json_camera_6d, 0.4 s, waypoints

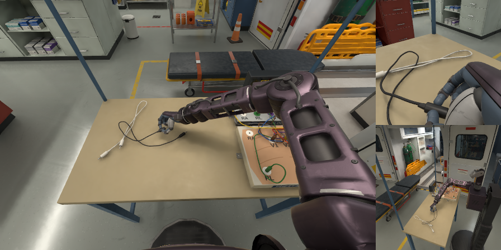R -110 20 626, -53 76 38, -56 -65 51, 4, tips 16 25 91, 16 45 92, 6 38 52, -9 36 47, -19 35 43. Base. Head -2 52. Camera 1397, 0 -62 -79
{"arm": {"position": [-0.110, 0.020, 0.626], "rotation": [-0.633, -0.058, -0.772, -0.562, -0.651, 0.509], "gripper": 0.004, "thumb": [0.016, 0.025, 0.091], "index": [0.016, 0.045, 0.092], "middle": [0.006, 0.038, 0.052], "ring": [-0.009, 0.036, 0.047], "little": [-0.019, 0.035, 0.043]}, "base": [0.000, 0.000, 0.000], "head": [-0.034, 0.906]}

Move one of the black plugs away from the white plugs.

{"arm": {"position": [-0.148, -0.046, 0.549], "rotation": [-0.542, 0.069, -0.837, -0.635, -0.687, 0.354], "gripper": 0.000, "thumb": [0.016, 0.031, 0.088], "index": [0.019, 0.033, 0.084], "middle": [0.006, 0.038, 0.052], "ring": [-0.009, 0.037, 0.046], "little": [-0.018, 0.035, 0.043]}, "base": [0.000, 0.000, 0.000], "head": [-0.034, 0.906]}
